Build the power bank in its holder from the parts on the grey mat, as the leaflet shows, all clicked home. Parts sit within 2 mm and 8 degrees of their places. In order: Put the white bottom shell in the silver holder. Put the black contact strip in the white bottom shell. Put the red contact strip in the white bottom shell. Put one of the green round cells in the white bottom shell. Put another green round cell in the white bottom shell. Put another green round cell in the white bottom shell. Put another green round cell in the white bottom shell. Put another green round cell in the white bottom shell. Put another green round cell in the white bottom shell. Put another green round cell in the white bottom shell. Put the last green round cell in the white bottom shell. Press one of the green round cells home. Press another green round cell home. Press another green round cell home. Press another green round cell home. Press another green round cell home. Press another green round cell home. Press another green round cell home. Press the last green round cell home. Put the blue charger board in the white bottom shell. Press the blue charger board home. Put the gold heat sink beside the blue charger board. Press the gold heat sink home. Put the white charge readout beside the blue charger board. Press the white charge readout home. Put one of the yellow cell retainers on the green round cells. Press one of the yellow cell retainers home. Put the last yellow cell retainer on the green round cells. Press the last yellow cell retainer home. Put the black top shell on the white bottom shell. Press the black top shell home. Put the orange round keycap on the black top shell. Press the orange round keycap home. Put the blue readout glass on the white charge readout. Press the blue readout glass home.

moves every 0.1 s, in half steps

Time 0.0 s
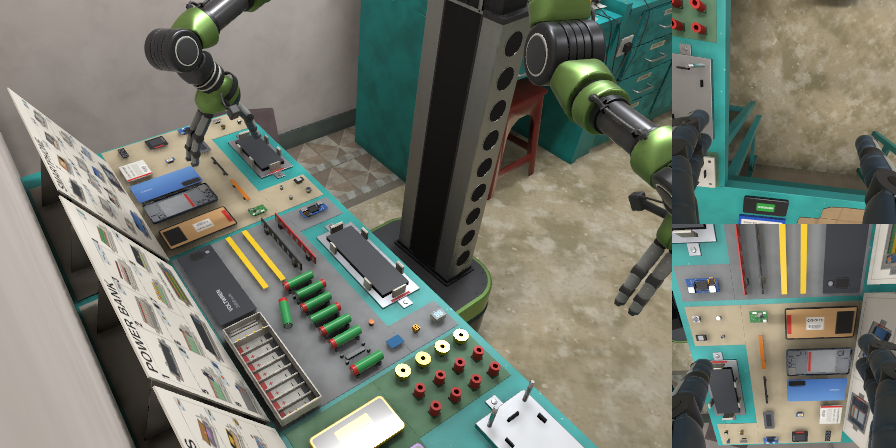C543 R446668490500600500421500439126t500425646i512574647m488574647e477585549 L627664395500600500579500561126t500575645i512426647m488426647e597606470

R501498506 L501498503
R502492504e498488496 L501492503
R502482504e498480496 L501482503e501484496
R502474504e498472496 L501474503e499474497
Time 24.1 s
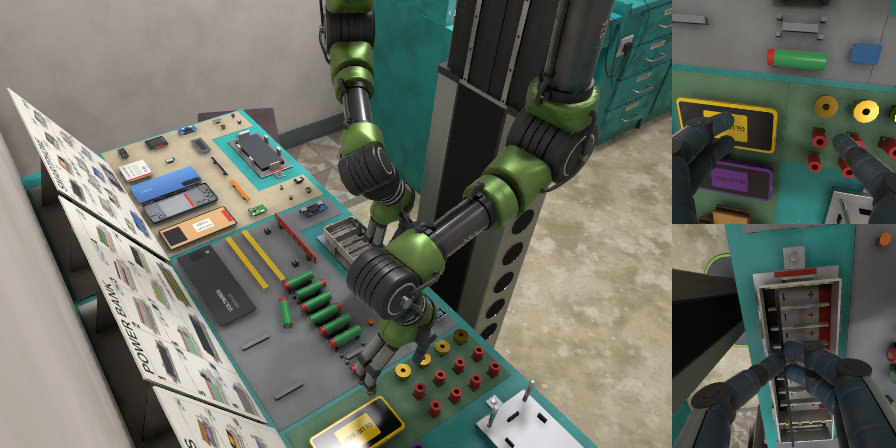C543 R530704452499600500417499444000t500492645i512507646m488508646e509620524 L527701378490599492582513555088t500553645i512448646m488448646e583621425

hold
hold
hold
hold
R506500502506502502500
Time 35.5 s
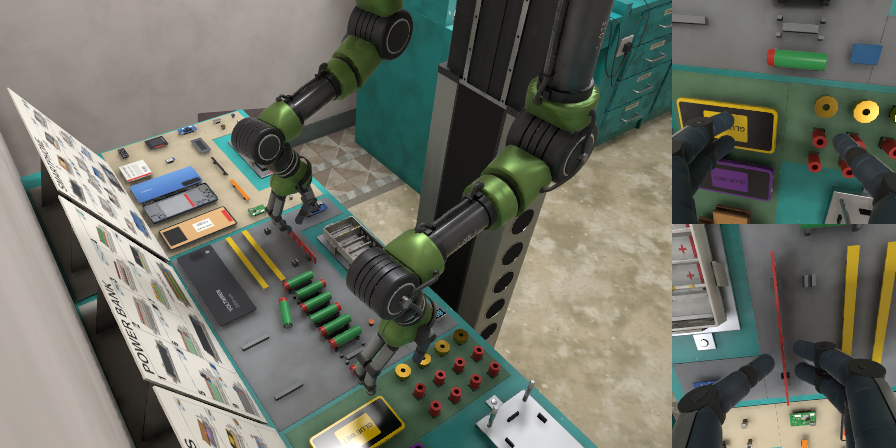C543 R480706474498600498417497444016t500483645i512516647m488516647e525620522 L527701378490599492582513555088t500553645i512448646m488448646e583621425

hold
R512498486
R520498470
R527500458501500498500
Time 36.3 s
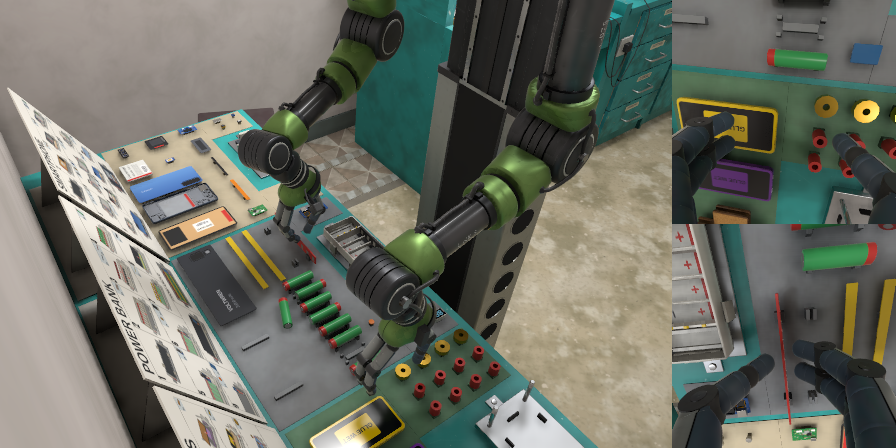C543 R485706467499600499417498444016t500483645i512516647m488516647e521620521 L527701378490599492582513555088t500553645i512448646m488448646e583621425

hold
hold
hold
R502514501501500498500
R503530502
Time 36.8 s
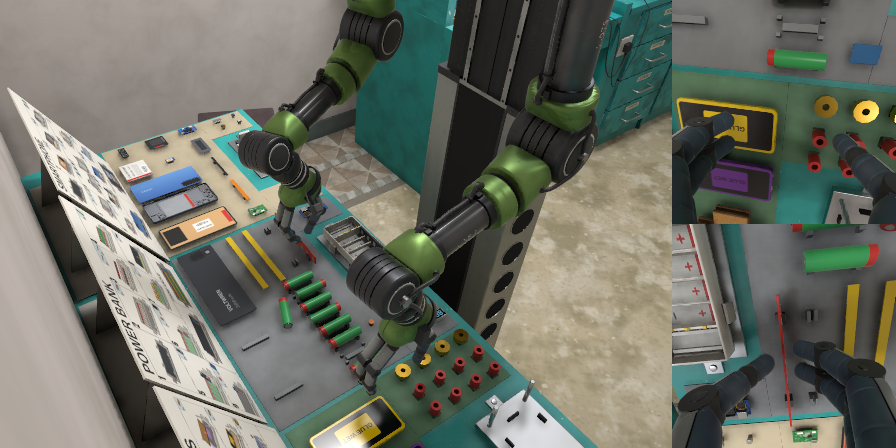C543 R485707466499600499417499444016t500483645i512516647m488516647e520620521 L527701378490599492582513555088t500553645i512448646m488448646e583621425

R502540501
R502542501501500498500
R502530501
hold
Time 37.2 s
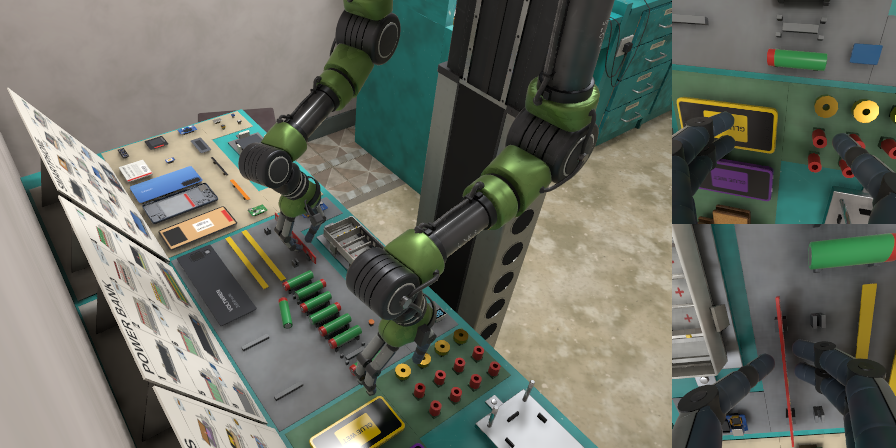C543 R486713466500600500417500444016t500483645i512516647m488516647e519621519 L527701378490599492582513555088t500553645i512448646m488448646e583621425

R502506501
hold
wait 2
Rt500504500i500495500m500495500
hold
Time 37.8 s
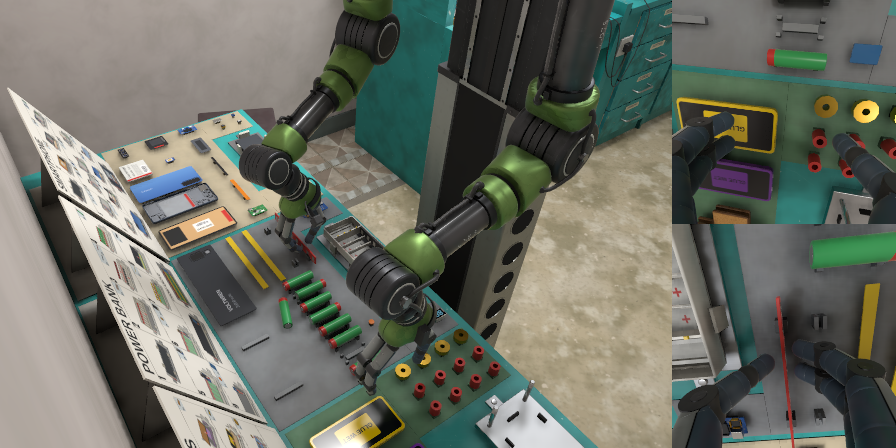C543 R486713466500600500417500444014t500484645i512515647m488515647e518621518 L527701378490599492582513555088t500553645i512448646m488448646e583621425

Rt500504500i500495500m500495500
Rt500504500i500495500m500495500
Rt500504500i500495500m500495500
Rt500504500i500495500m500495500
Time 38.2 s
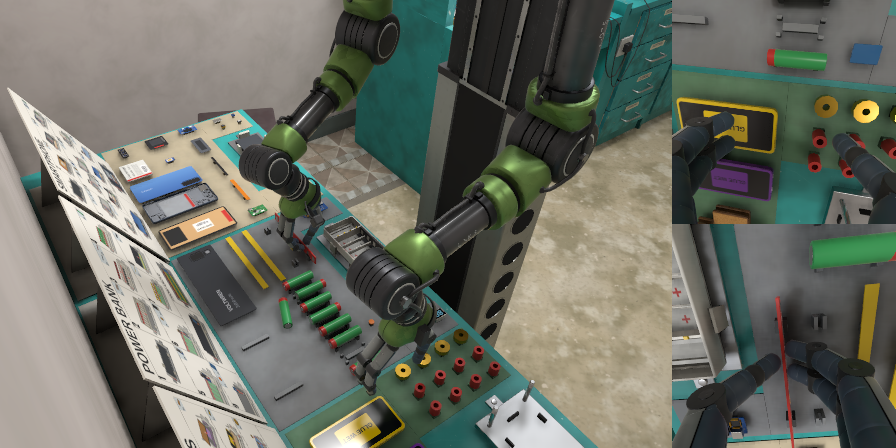C543 R486713466500600500417500444004t500488645i512510647m488510647e518621518 L527701378490599492582513555088t500553645i512448646m488448646e583621425

Rt500504500i500495500m500495500
Rt500501499i500499499m500499499
Rt500504498i500497498m500497498
Rt500507496i500494497m500495497
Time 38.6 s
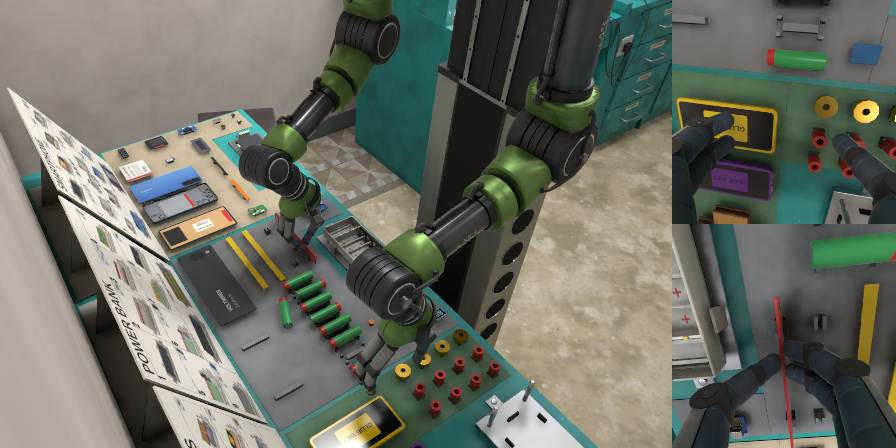C543 R486713466500600500417500444000t500490645i512507647m488508647e518621518 L527701378490599492582513555088t500553645i512448646m488448646e583621425

R502490501t500508496m500494497
R502476501t500507497i500493497
R512460496
R532448485499500502500m500494498
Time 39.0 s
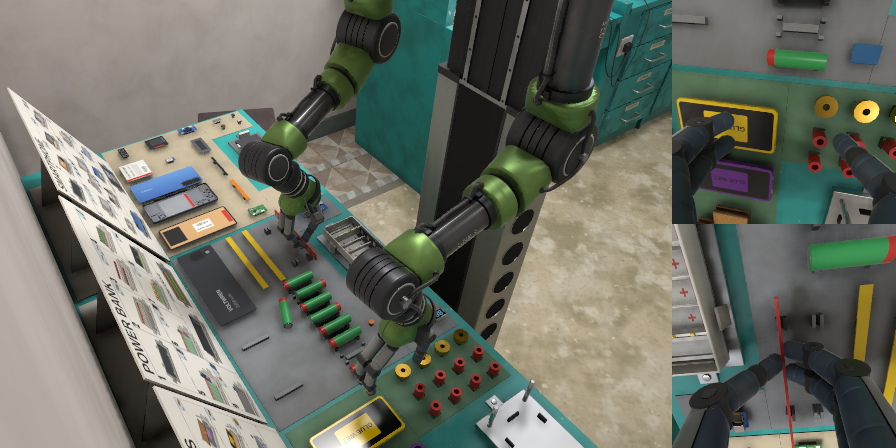C543 R486710466500600500417500444000t500491644i512507646m488507646e519621520 L527701378490599492582513555088t500553645i512448646m488448646e583621425

R556450470
R581466453
R601482442501500498500
R612494435
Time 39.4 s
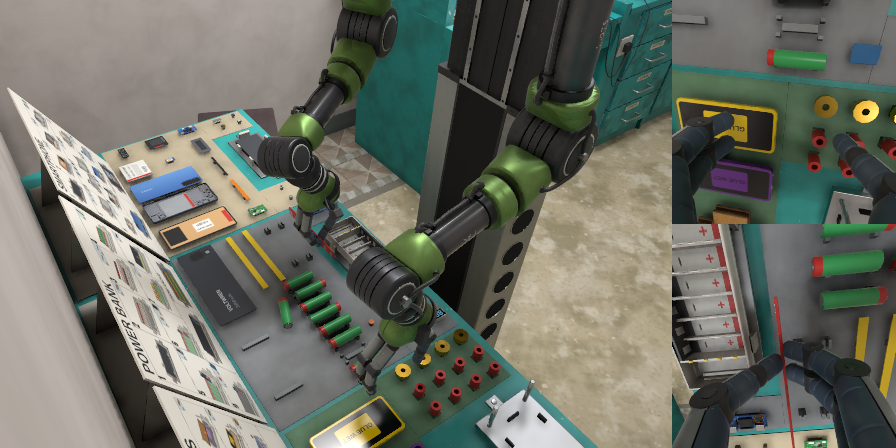C543 R497704460499600500417499444000t500491644i512507646m488507646e518620523 L527701379490599492582513555088t500553645i512448646m488448646e583621425

R614498431
R613500433
R603500441
R583498454
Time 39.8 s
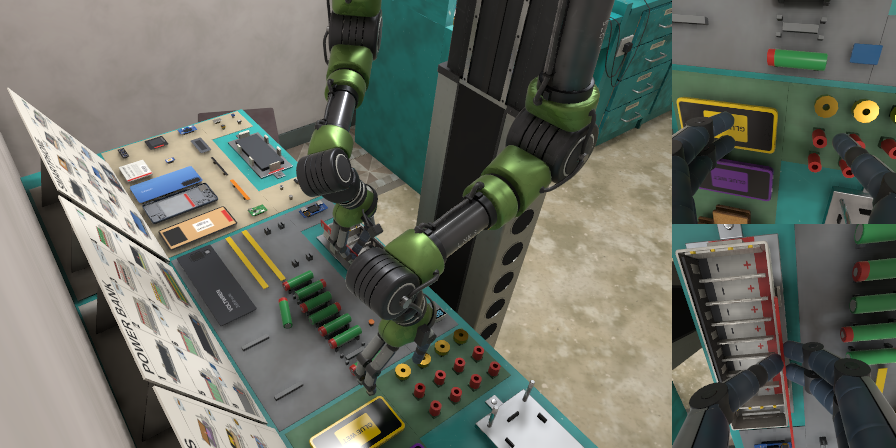C543 R514704449499600501417500444000t500491644i512507646m488507646e512621520 L527701378490599492582513555088t500553645i512448646m488448646e583621425

R556498470
R530500484
hold
R506500499
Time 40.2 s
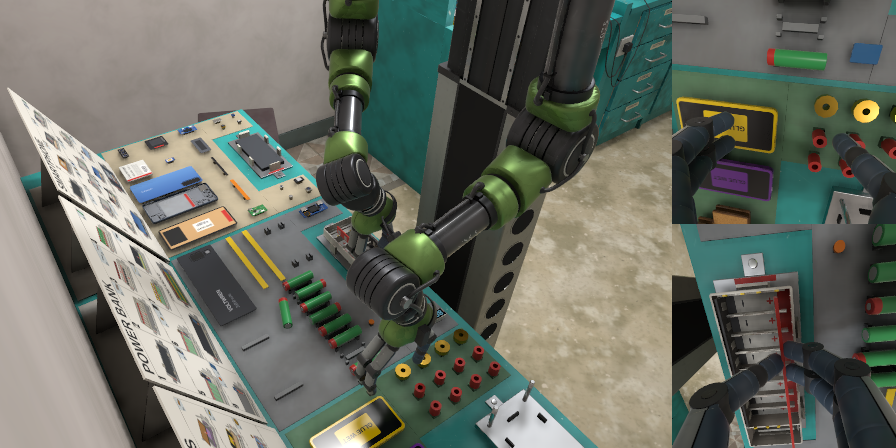C543 R521704445500600500417500444000t500491644i512507646m488507646e511621517 L527701378490599492582513555088t500553645i512448646m488448646e583621425

hold
hold
hold
R500500500498500506500
R501500498498500513500
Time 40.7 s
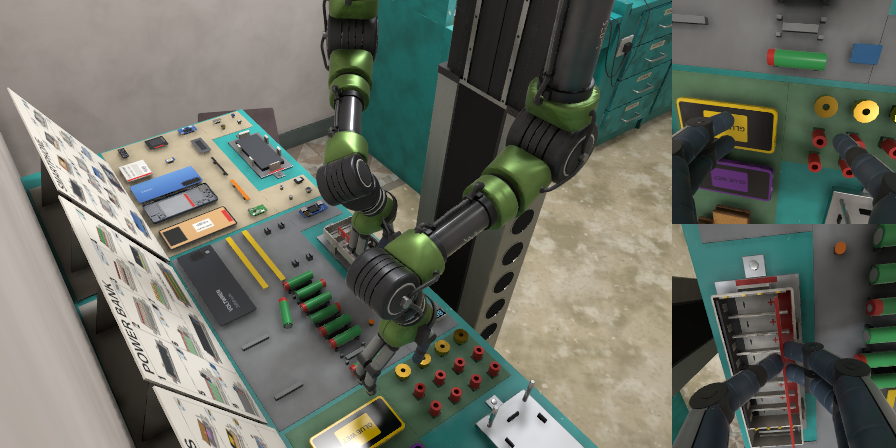C543 R521704445500600500417500444000t500491644i512507646m488507646e511621517 L527701378490599492582513555088t500553645i512448646m488448646e583621425

R499502497497500522500
R499504497497500527500
R499510497496500524500
R499516497497500519500
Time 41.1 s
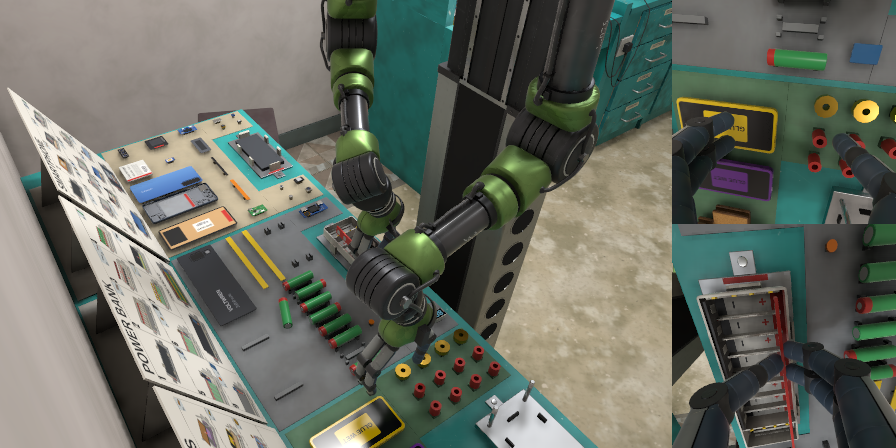C543 R521705444487599499418488444000t500491644i512507646m488507646e510621517 L527701378490599492582513555088t500553645i512448646m488448646e583621425

R499516494
R498512492
R499508494496500499500
R499508497493500496500
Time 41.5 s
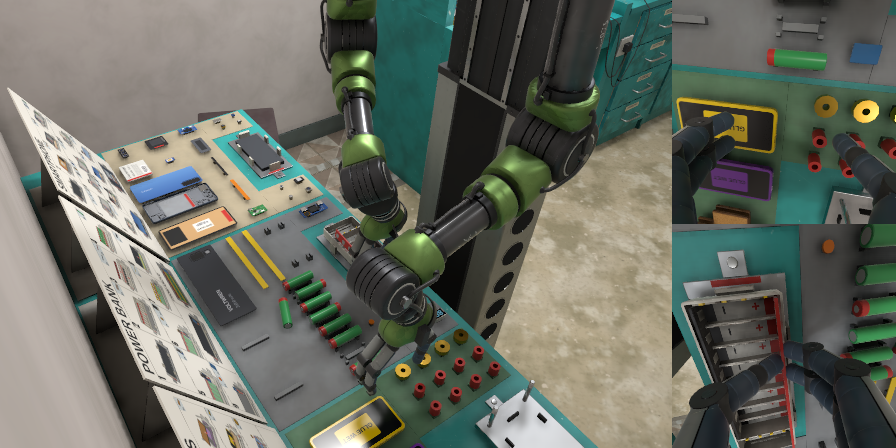C543 R520707443482598498419484444000t500491644i512507646m488507646e510621516 L527701378490599492582513555088t500553645i512448646m488448646e583621425

R499508502492500495500
R498508503490500493500
R498508506492500495500
R498506506493500496500
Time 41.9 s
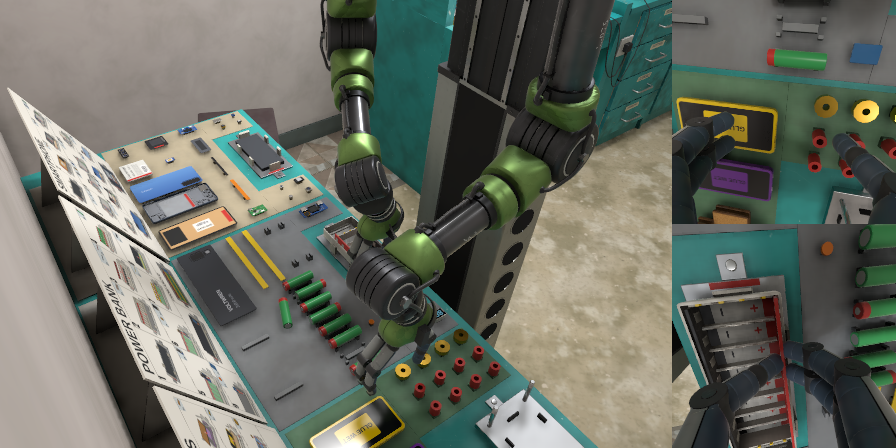C543 R520708443486599493418484445000t500491644i512507646m488507646e510621519 L527701378490599492582513555088t500553645i512448646m488448646e583621425

Rt500506498m500493497
hold
hold
hold
R501502503500500500500t500503499i500497499m500497499 Lt500494500i500506500m500506500
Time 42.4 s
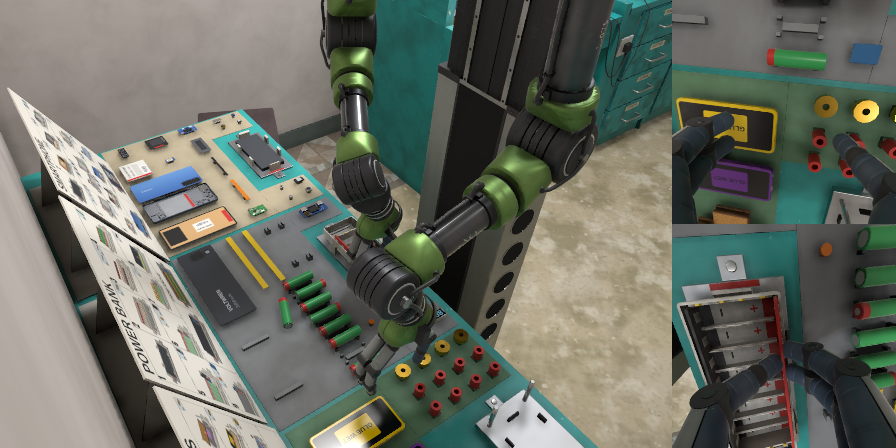C543 R520709443487599491418484445000t500491645i512507646m488507646e510621520 L527701378490599492582513555088t500553645i512448646m488448646e583621425

Rt500500499i500499500m500500501
Rt500498500i500502500m500502500 Lt500498500i500501500m500501500
Rt500497500i500503500m500503500 Lt500493500i500505500m500505500
Rt500497500i500504500m500504500 Lt500499500i500502500m500502500
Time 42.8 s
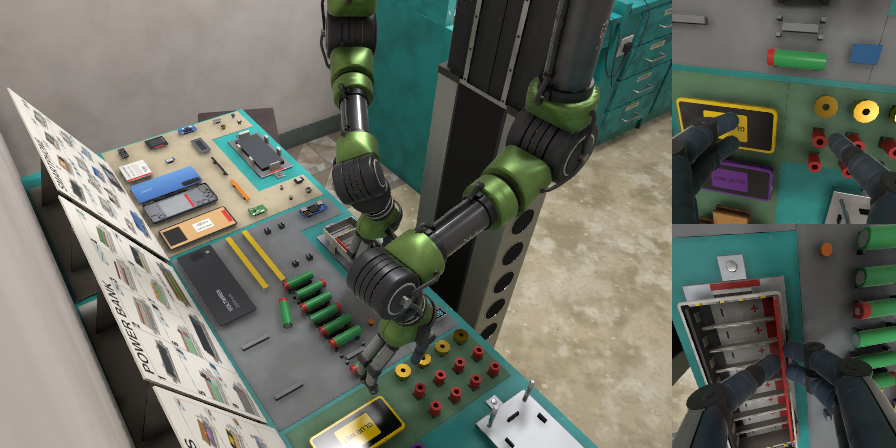C543 R520709444487599491418484445002t500489645i512508646m488508646e510621520 L527701378490599492582513555078t500548645i512452646m488452646e583621425

R501502503t500497500i500504500m500504500
Rt500499500m500504500
Ri500503500m500503500
R501490503t500499500
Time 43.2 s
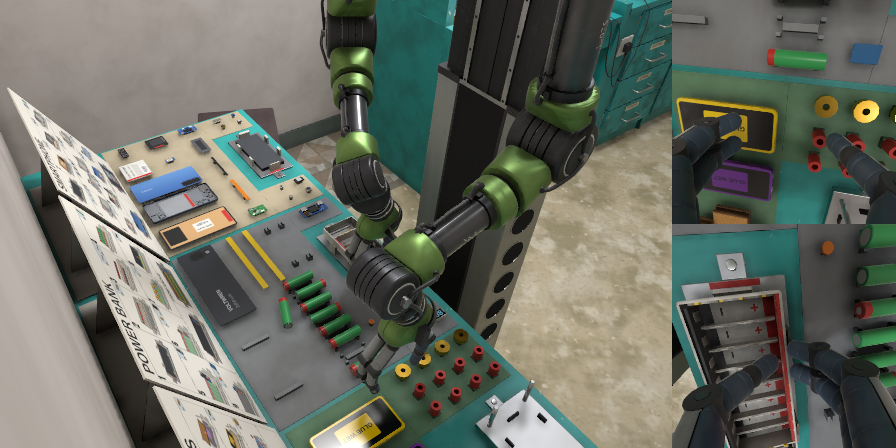C543 R520709444487599491418484445009t500486645i512512646m488513646e510621520 L527701378490599492582513555075t500547645i512454646m488454646e583621425

R498472503
R477464516i500501500
R443468539
R411478563501500498500
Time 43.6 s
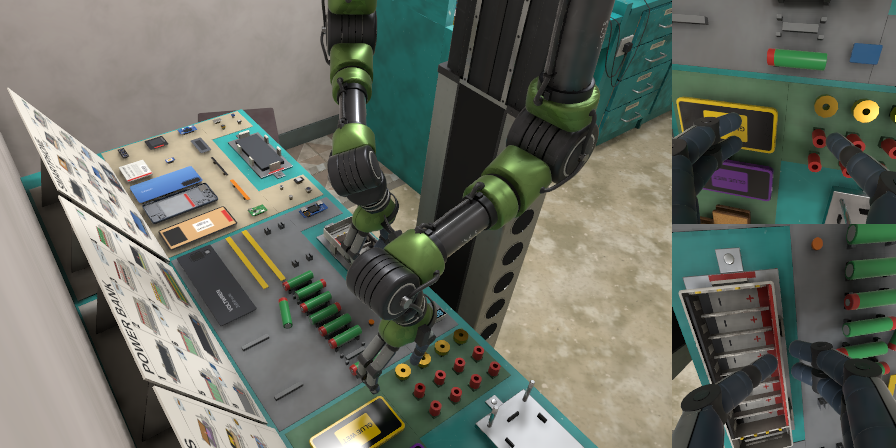C543 R516705446487599491418484445011t500485645i512513646m488514647e510621523 L527701378490599492582513555076t500547645i512454646m488454646e583621425

R392484577
R383488583501500498500
R381490587503500499500
R381490587503500499500
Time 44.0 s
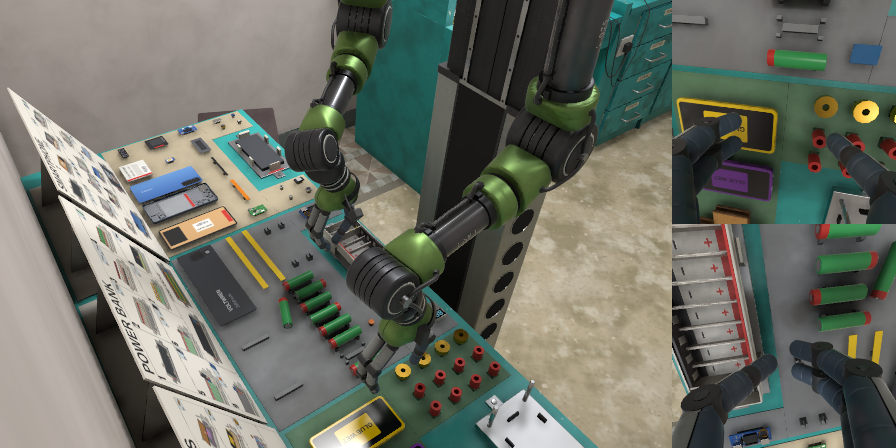C543 R498702458489599491418486445011t500485645i512514646m488514647e519619530 L527701379490599492582513555076t500547645i512454646m488454646e583621425

R381490587
R379490586503498499500
R379490586
R378490587 L496504507
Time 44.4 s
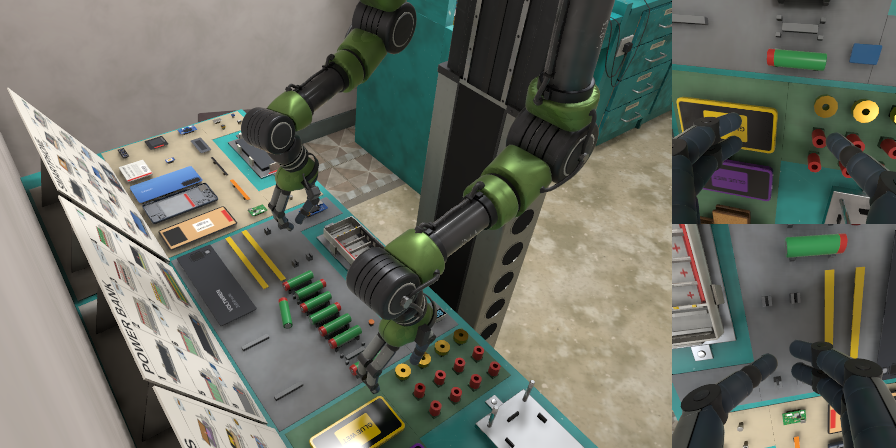C543 R479701471490599491418487445011t500485645i512514646m488514647e527619525 L527701378490599492582513555076t500547645i512454646m488454646e583621425

R380490589502500504500 L488510518501500498500
R380490589503500507500 L474522540503500495500
R380490589 L458534564508498491500
R391492579504498505500 L453540572510498488500
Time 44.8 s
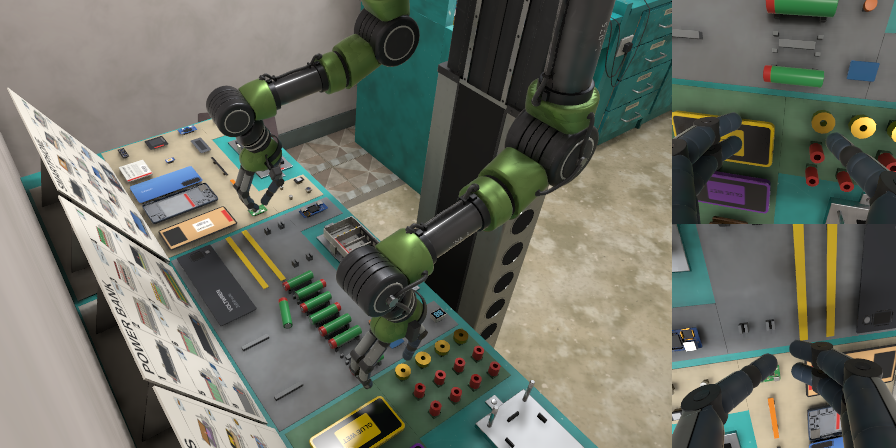C543 R460699485489599491418486445011t500485645i512514646m488514647e527620516 L524704384492600494582510556076t500547645i512454646m488454646e582621423

R412494564 L457534565510498488500
R440496544 L469524547508500491500
R467496524 L484514528
hold
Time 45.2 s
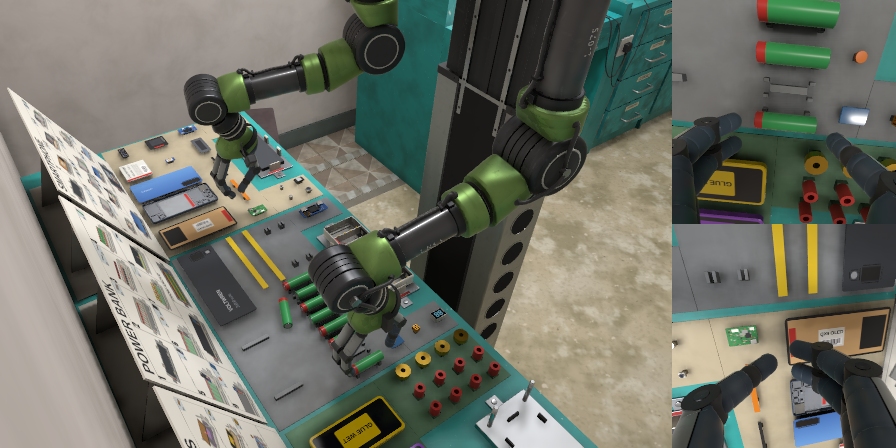C543 R448699493488599492419486444011t500485645i512514646m488514647e521621511 L518709392498600498583503556076t500547645i512454646m488454646e577622419

hold
hold
hold
hold
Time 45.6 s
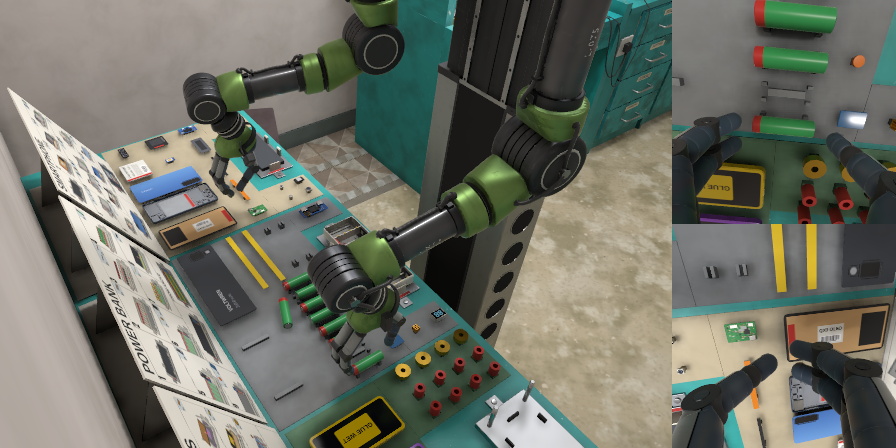C543 R447698493488599493419486444011t500485645i512514646m488514647e520621511 L518709393498600499583502556076t500547645i512454646m488454646e577622419

L500510500501498498500
L501522498502498497500
L503530499
L503530499502500497500
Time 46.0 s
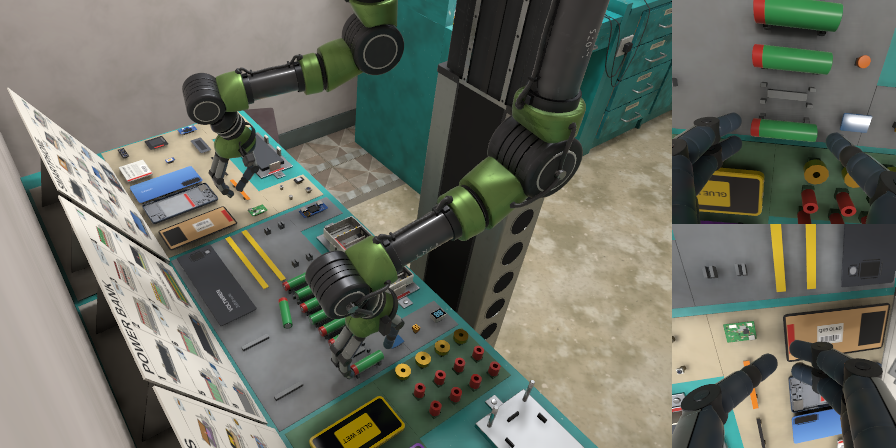C543 R447699493488599493419486444011t500485645i512514646m488514647e520621511 L518712393499600500582501557076t500547645i512454646m488454646e575622418

L503522499
hold
hold
hold
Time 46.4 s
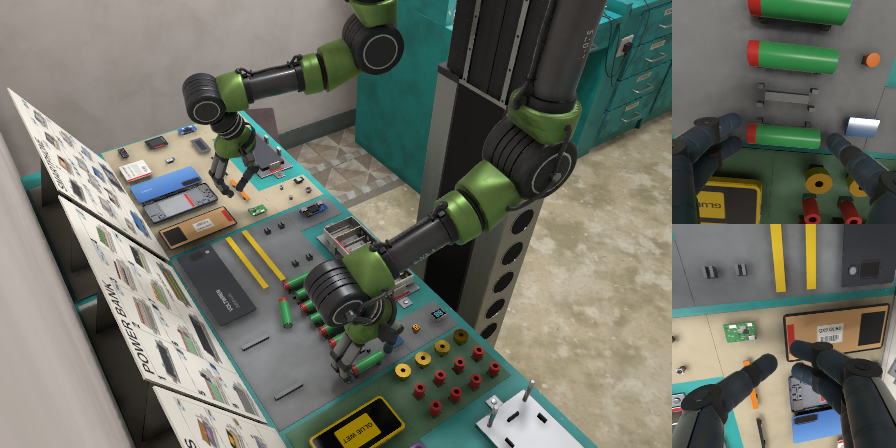C543 R447698493488599493419486444011t500485645i512514646m488514647e520621511 L518714392500600500582500557076t500547645i512454646m488454646e573622417

hold
Lt500494500i500505500m500505500
hold
Lt500494500i500505500m500505500
Lt500495500i500505500m500505500
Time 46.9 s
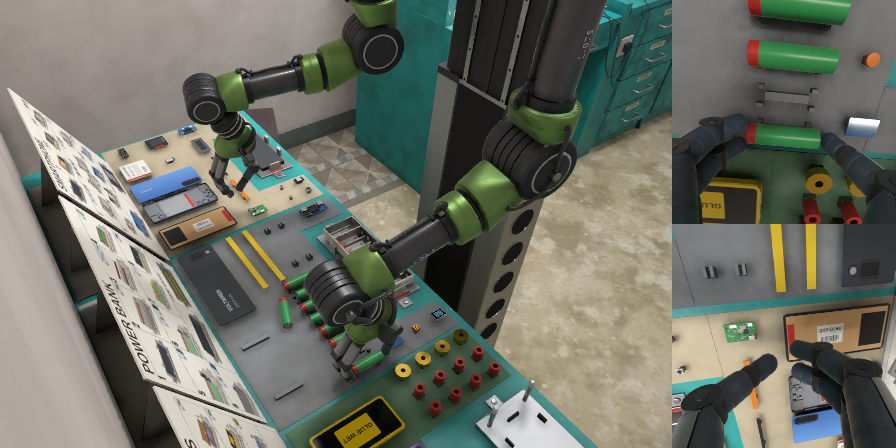C543 R447699493488599493419486444011t500485645i512514646m488514647e520621511 L518715392500600500582500557064t500541645i512459646m488459646e573622417

Lt500495500i500505500m500505500
Lt500495500i500505500m500505500
Lt500499500i500501500m500501500
Lt500495500i500503500m500503500
L502490501499500502500
L502472501t500494500i500504500m500504500
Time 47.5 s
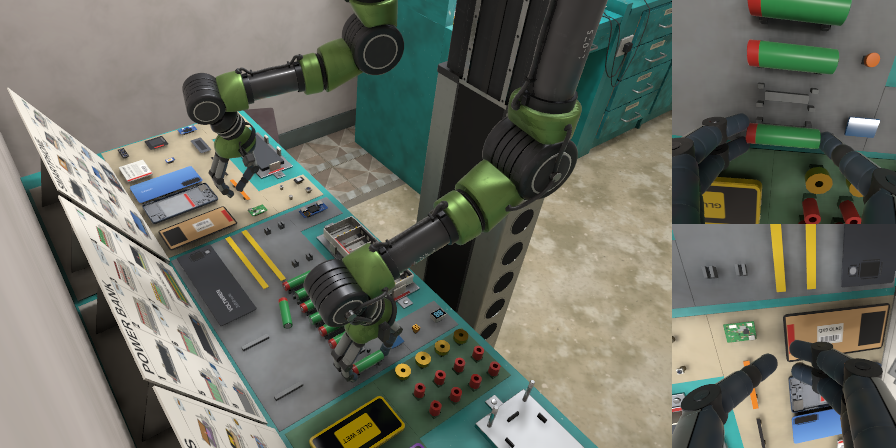C543 R447699493488599493419486444011t500485645i512514646m488514647e520621511 L518714392500600500582500557060t500539645i512461647m488461647e573622417

L506452516497498505500i500505500
L518440543495498511500
L529446576
L540464607499500502500
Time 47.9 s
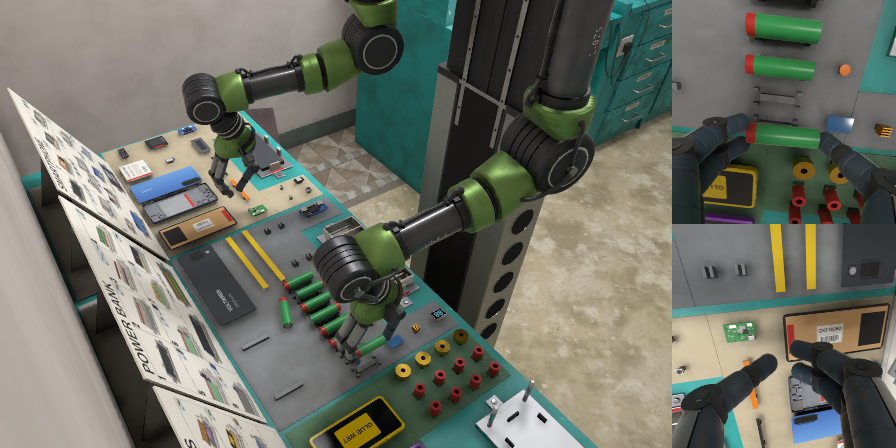C543 R447699493488599493419486444011t500485645i512514646m488514647e521621511 L519706398496600498582504558060t500538646i512461647m488461647e582621421

L545482628503502495500
L549494637505502492500
L549500640504502493500
L550500643
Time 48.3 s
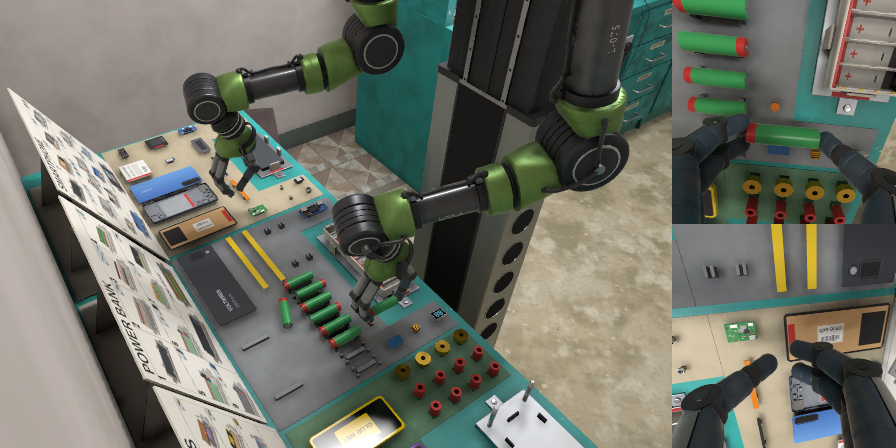C543 R447698493488599493419486444011t500485645i512514646m488514647e520621511 L526704419499600499582502557060t500538646i512461647m488461647e593619419

L547500629
L542500604
L529500572
L517500540
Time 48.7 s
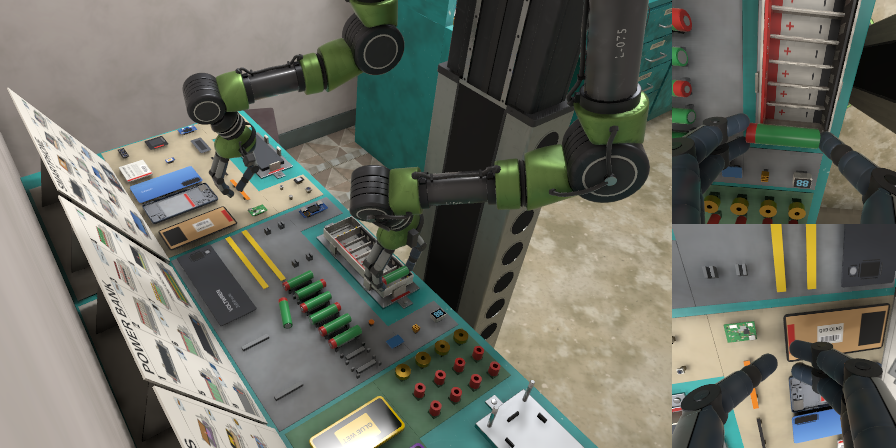C543 R447698493488599493419486444011t500485645i512514646m488514647e520621511 L532704435500600499583501556060t500538646i512461647m488461647e597618411

hold
hold
L501500503503500499500
hold
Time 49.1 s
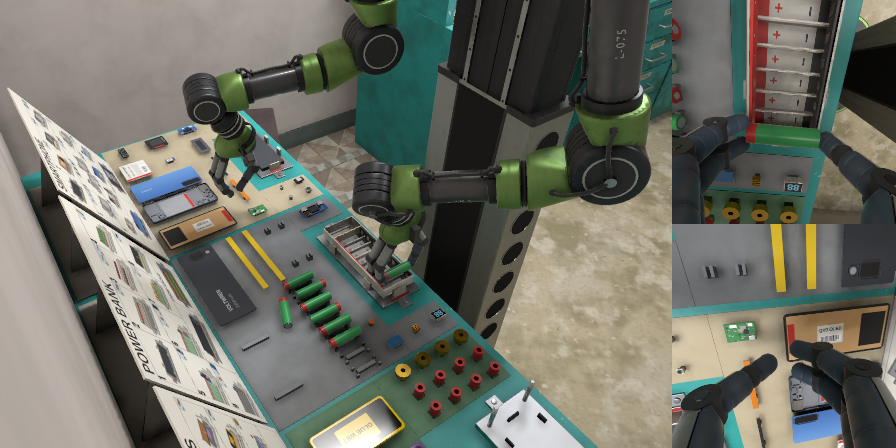C543 R447698493488599493419486444011t500485645i512514646m488514647e520621511 L533704439500600500582500557060t500538646i512461647m488461647e598618410

hold
L502506501
L503514499500502500500
L503520499
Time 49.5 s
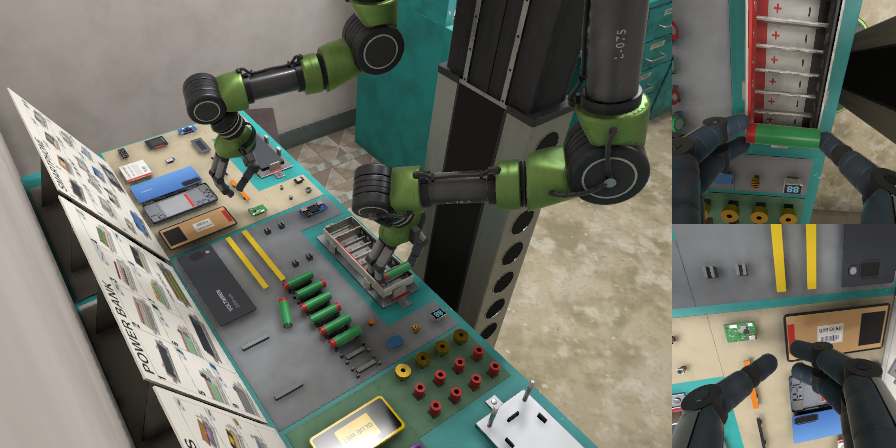C543 R447698493488599493419486444011t500485645i512514646m488514647e520621511 L533705439500600500583500556060t500538646i512461647m488461647e597618411

L502522501
L500516500
hold
hold
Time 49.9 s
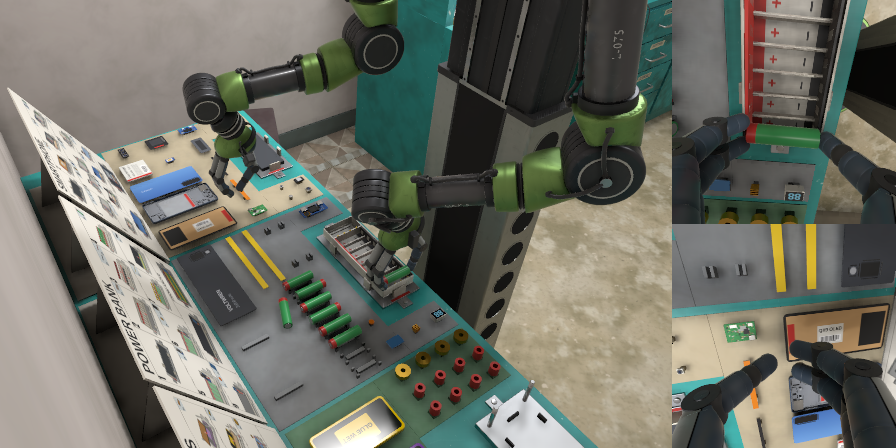C543 R447698493488599493419486444011t500485645i512514646m488514647e520621511 L533708439500600500583500556060t500538646i512461647m488462647e596618411

hold
Lt500496500i500503500m500503500
Lt500499500i500501500m500501500
Lt500501500i500499500m500499500
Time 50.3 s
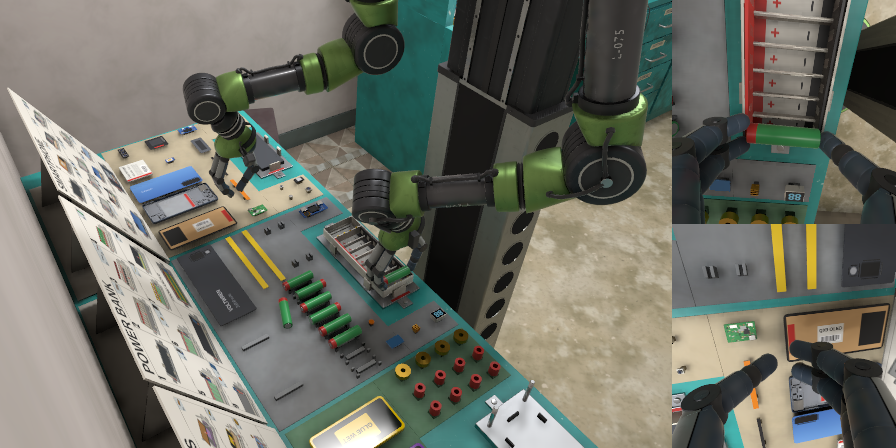C543 R447698493488599493419486444011t500485645i512514646m488514647e520621511 L533708439500600500583500556060t500539646i512461647m488462647e596618411

Lt500502500i500497500m500497500
Lt500503500i500496500m500496500
Lt500504500i500495500m500495500
Lt500506500i500493500m500491500
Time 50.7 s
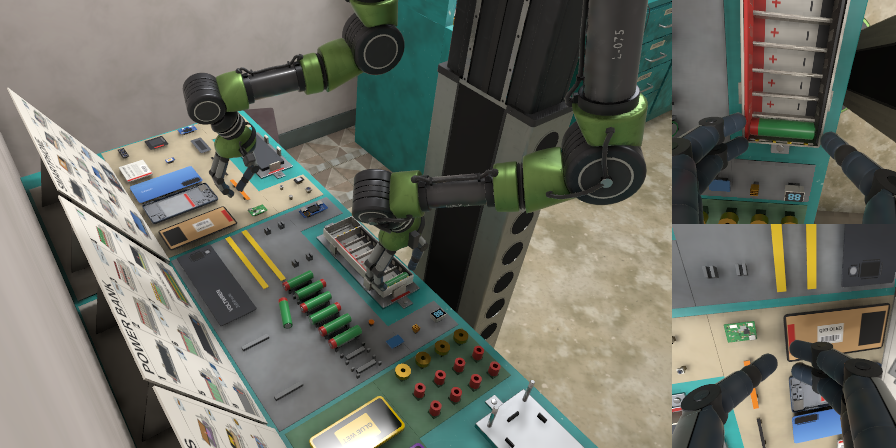C543 R447698493488599493419486444011t500485645i512514646m488514647e520621511 L533708439500600500583500556068t500543646i512457647m488459646e596618411

Li500496500
Lm500497500
hold
L502496501
L498484496
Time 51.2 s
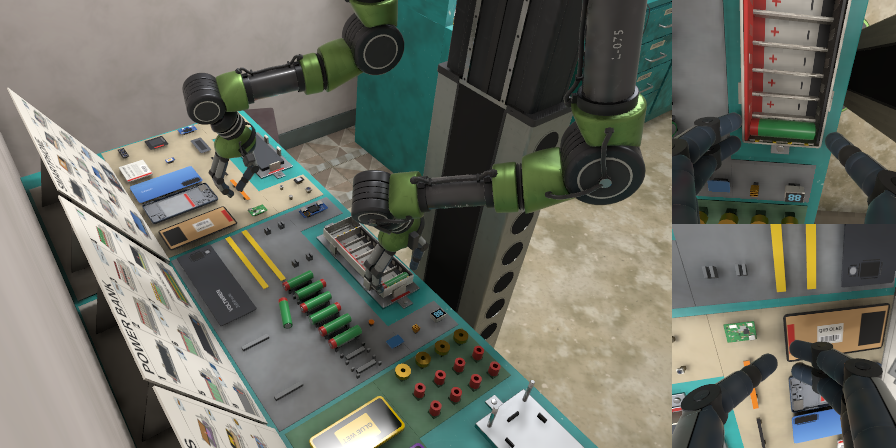C543 R447698493488599493419486444011t500485645i512514646m488514647e520621511 L533708439500600500583500556076t500547646i512454647m488453646e596619411

L488474485
L466476454
L439484422
L418492396
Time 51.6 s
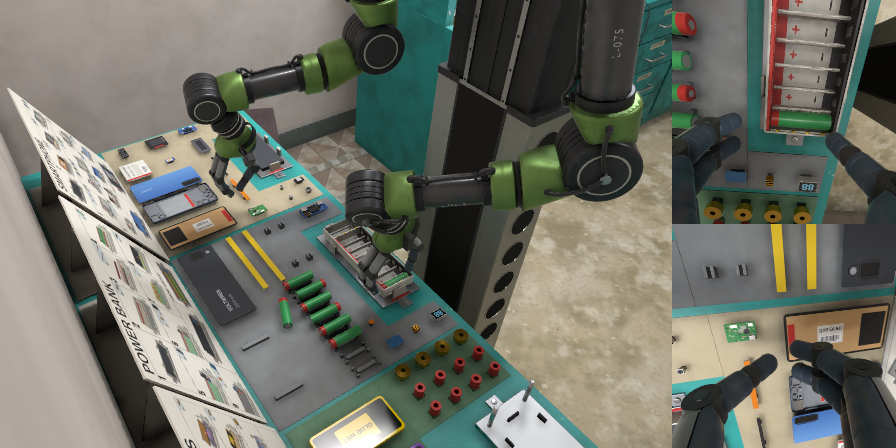C543 R447698493488599493419486444011t500485645i512514646m488514647e520621511 L529705433500600501583500556076t500547646i512454647m488453646e595619414

L408496385497500501500
L407500379495500504500
L411504384496500507500
L433516408496500502500
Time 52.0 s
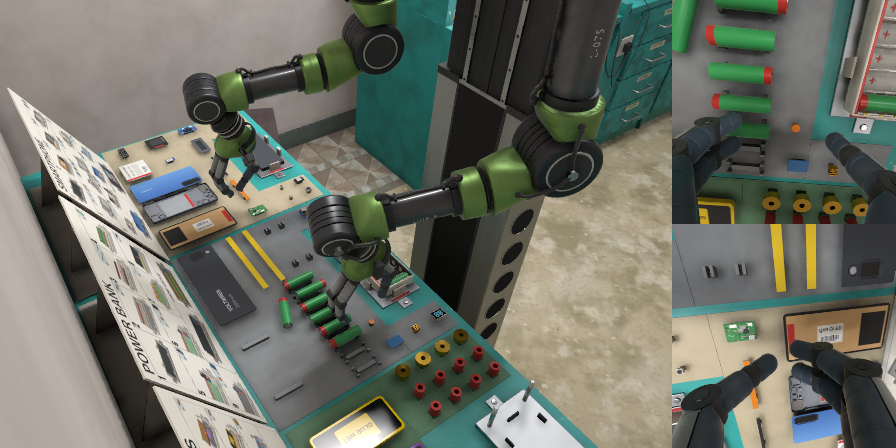C543 R447699493488599493419486444011t500485645i512514646m488514647e520621511 L516704417499600501583501556076t500547646i512454647m488453646e581621418

L457528438499502497500
L478526469
L490516486499502497500
hold
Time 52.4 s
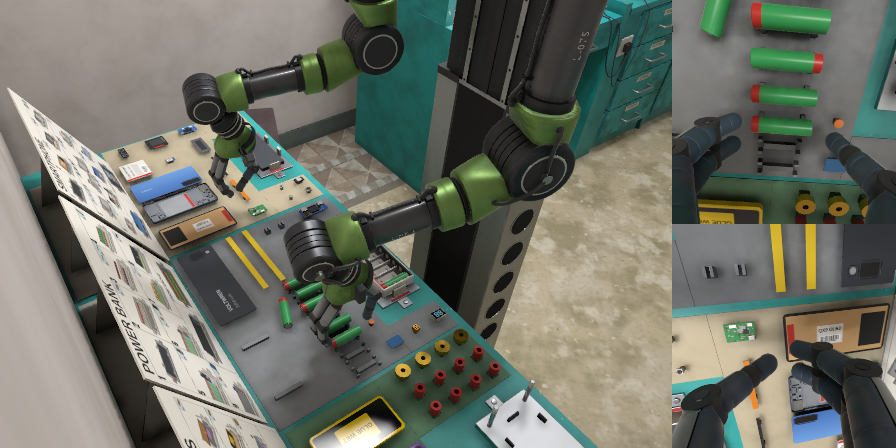C543 R447699493488599493419486444011t500485645i512514646m488514647e521621511 L509708407500600501583500555076t500547646i512454647m488453646e572622416

hold
hold
hold
L503512499500498500500
